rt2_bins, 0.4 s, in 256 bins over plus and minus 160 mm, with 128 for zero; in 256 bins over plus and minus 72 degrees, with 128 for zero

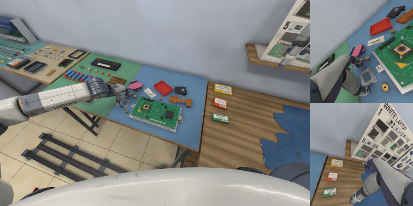R 410 -450 366, 0 0 -100, 62 -79 0, 96, tips 15 -12 123, 21 106 124, 4 106 125, -13 107 122, -28 104 102. L 549 141 33, 0 0 -100, -91 43 0, 71, tips 15 -4 124, 24 -89 125, 6 -91 125, -10 -40 66, -21 -39 59. Base. Head -5 54. Camera 123 -7 564, 59 -5 -81, -9 -100 0

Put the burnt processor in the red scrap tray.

0 128 128 128 128 128 128 0 128 128 128 128 128 128 128 128 128 128 128 128 128 128 128 128 128 132 128 128 128 69 128 128 128 128 128 128 128 128 128 128 128 128 128 128 128 128 128 128 128 128
